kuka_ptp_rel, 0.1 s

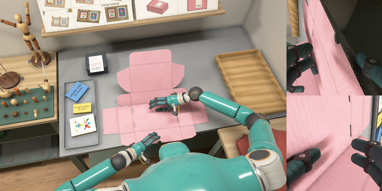R joints 47 41 -51 88 95 -43 -51, 487 -18 817, 15 80 -59, 12 58 81, 42, tips 0 -28 145, 12 32 147, -12 32 147. L joints 19 52 -58 124 17 -20 20, 317 28 798, 43 -78 -44, -22 39 -90, 59, tips 0 39 145, 12 -37 147, -12 -37 147. Torso joints 482. Base. Camera -94 170 1944, 51 -11 -85, -20 -98 1

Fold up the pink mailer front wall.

R: GRIP(64.4)
R: SET_thumb({thumb_x 0.0, thumb_y -1.4, thumb_z 0.2})
L: GRIP(59.5)
